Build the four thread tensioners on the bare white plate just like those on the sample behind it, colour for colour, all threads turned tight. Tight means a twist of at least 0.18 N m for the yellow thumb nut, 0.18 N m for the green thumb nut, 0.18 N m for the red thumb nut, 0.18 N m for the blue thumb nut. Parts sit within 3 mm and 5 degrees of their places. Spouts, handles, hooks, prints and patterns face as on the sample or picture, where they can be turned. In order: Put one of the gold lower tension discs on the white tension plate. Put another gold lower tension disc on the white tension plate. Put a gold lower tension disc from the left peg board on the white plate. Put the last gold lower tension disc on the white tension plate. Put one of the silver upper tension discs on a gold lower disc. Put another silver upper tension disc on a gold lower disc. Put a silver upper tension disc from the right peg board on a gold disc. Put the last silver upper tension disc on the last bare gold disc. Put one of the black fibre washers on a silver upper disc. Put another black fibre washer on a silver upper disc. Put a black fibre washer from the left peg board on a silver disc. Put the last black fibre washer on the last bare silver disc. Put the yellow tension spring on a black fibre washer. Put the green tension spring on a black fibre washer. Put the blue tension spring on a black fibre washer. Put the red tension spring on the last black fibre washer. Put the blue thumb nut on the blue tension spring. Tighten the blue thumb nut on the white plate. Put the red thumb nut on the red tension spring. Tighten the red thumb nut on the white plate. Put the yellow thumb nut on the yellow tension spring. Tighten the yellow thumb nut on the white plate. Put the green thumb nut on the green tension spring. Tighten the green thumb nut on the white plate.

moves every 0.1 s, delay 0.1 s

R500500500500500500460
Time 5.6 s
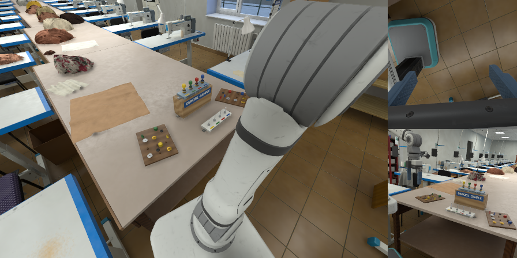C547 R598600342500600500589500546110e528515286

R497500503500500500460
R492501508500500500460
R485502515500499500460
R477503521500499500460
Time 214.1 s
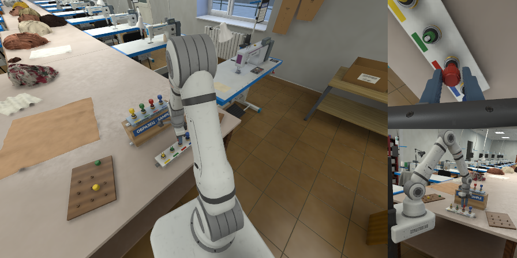C547 R481664383500600500458500591030e499531330

R500500500500441500500
R500500500500440500500
R500500500500444500500
R500500500500462500500
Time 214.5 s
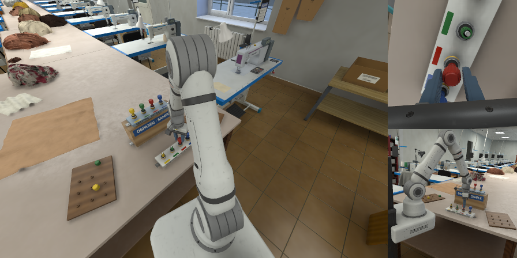C547 R481665383500600500401500514030e499531330

R500500500500482500489
hold
R501499500500499500500
hold
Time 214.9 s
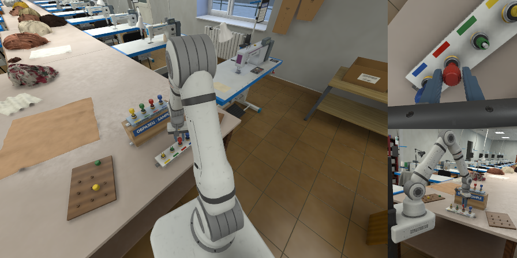C547 R481665383500600500401500488026e498531330

R500499499
hold
hold
R500499499500523500490
R500499499500546500500
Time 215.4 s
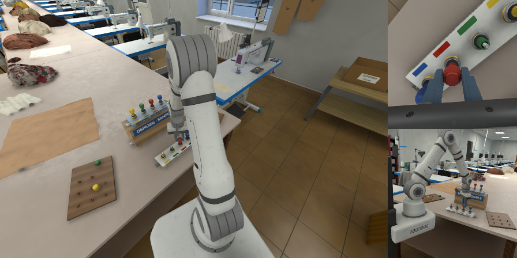C547 R481665383500600500400500492025e499531330

R500499499500555500500
R499499499500556500500
R499499500500557500500
R499499500500557500500
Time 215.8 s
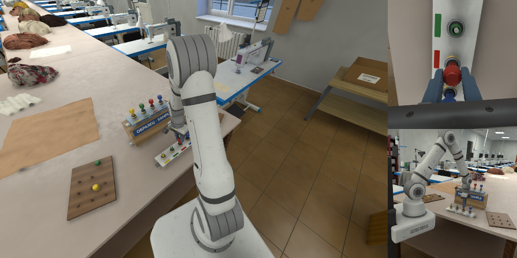C547 R481665383500600500433500574025e499531330

R499500500500557500500
R498500500500557500500
R498500501500557500500
R498500501500557500500
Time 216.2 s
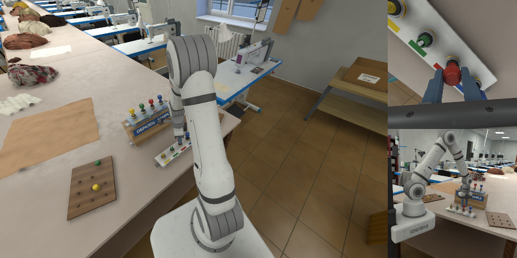C547 R481665383500600500499500600025e499531331

R498500501500557500500
R498500502500557500500
R498500502500557500500
R499500502500557499500
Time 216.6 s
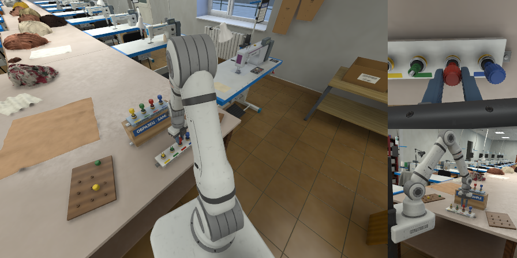C547 R481665383500600500581500559025e499531331

R499500502500557499500
R499500503501557500500
R499500503501556500500
R500500503501556499500
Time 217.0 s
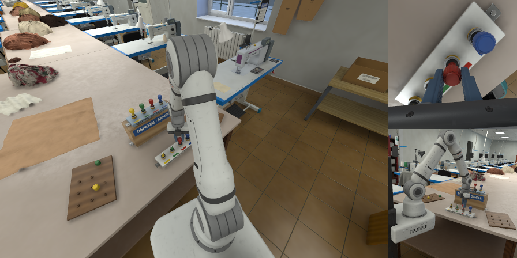C547 R481665383499600499598500480025e499531331

R500500503501557499500
R501500503500557499500
R501500502500557499500
R501500502500557499500
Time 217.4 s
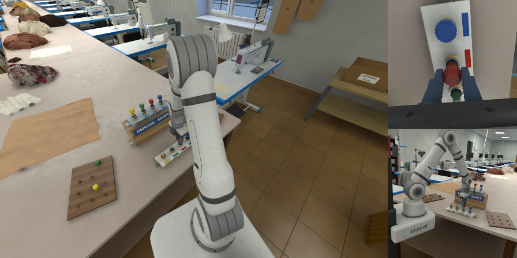C547 R480665383499600500551500414025e499531331

R501500502500557499500
R501500502500557499500
R502500501500556499500
R501500501500556499500
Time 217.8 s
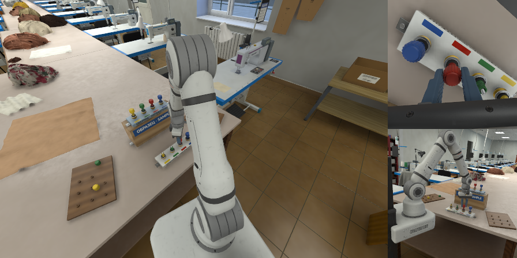C547 R480665383500600500470500405025e499531331

R501500501500556500500
R501500500500552500510
R501500500500533500505
hold
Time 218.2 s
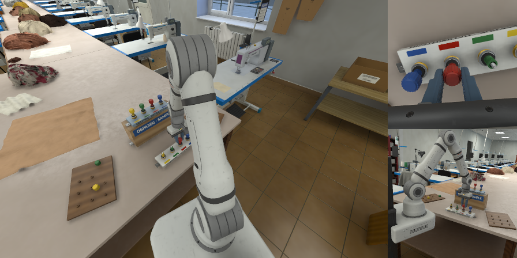C547 R481665383500600500416500446028e499531331

R501500500500502500500
R500500500
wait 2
R500499500500475500500
R500499500500450500500
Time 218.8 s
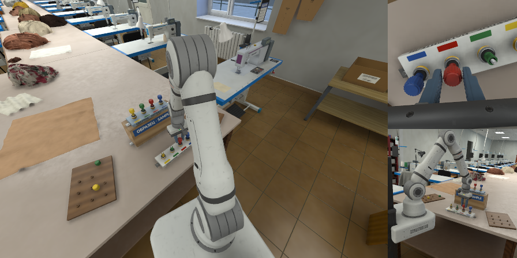C547 R481665383500600500417500444030e499531331

R500500500500441500500
R500500500500441500500
R500500500500440500500
R500500500500440500500
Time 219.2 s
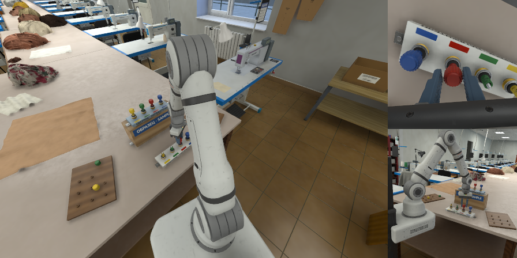C547 R481665383500600500490500401030e499531331

R500500499500441500500
R500500500499441500500
R500499500499440500500
R500500500500440500500
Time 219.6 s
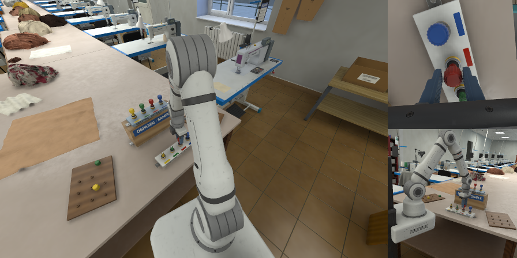C547 R481665383500600500571500430030e499531331

R500500500500440500500
R500500500500441500500
R500500500500441500500
R500499500500440500500
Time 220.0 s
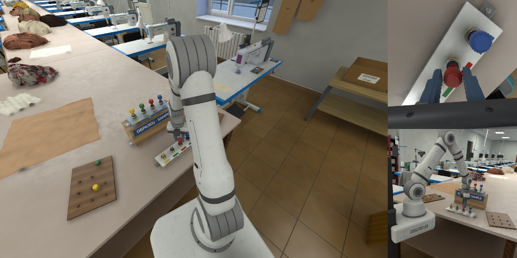C547 R481665383500600500599500511030e498531331

R500499500499440500500
R500500500499441500500
R501500500500441501500
R501500500500440501500
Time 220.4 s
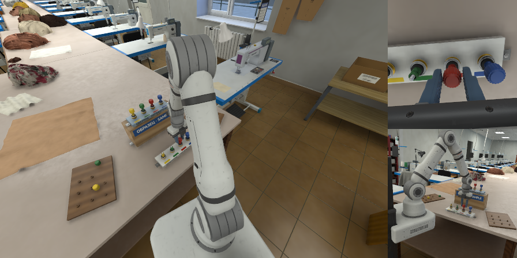C547 R481665383500600500563500578030e498531331

R500500500500440500500
R499500500500440500500
R500499500500441500500
R501499500500441500500
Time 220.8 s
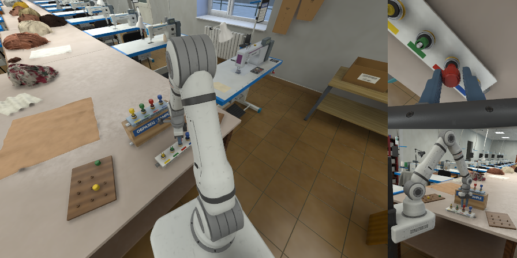C547 R481665383500600500468500595030e499531331

R500500500500440500500
R500500500500440501500
R500500499500441501500
R500500499500444500500
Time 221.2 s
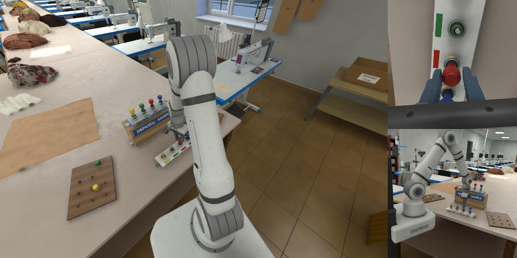C547 R481665383500600500406500535030e499531331

R500500500500462500500
R500500500500482500488
hold
hold
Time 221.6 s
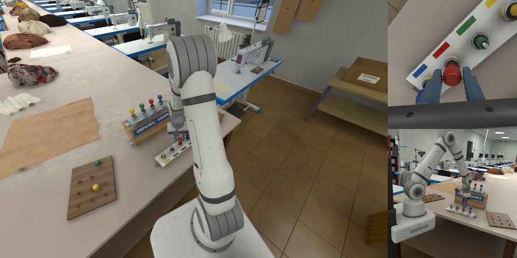C547 R481665383500600500401500488030e498531331

hold
R500499500500500500500
hold
R500499500500500500490
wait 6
R500498500500523500500
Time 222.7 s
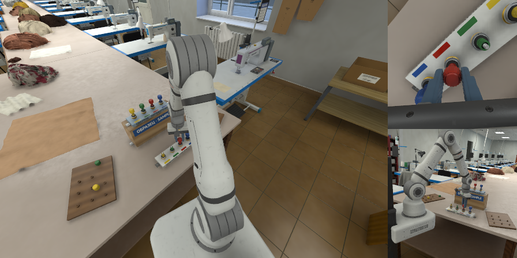C547 R481665383500600500401500488026e499531331

R500499500500546500500
R500499500500555500500
R500499500500556500500
R500499500500556500500
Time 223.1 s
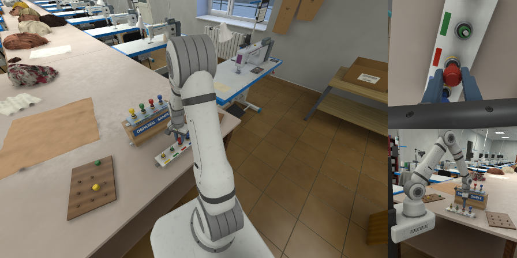C547 R481665383500600500419500559026e499531331

R499499500500556500500
R499499500500556499500
R499499501500556499500
R499499501500556500500
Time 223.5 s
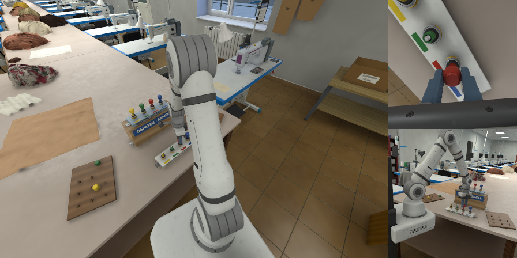C547 R481665383500600500479500598026e499531331

R499499501500556500500
R499499501500556500500
R499499501500556500500
R499499501500556500500
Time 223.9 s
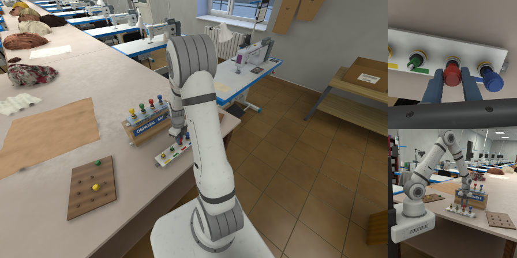C547 R481665383500600500567500574026e499531331

R499499502500556500500
R499499502500556499500
R500499502500556499500
R500499502500556500500
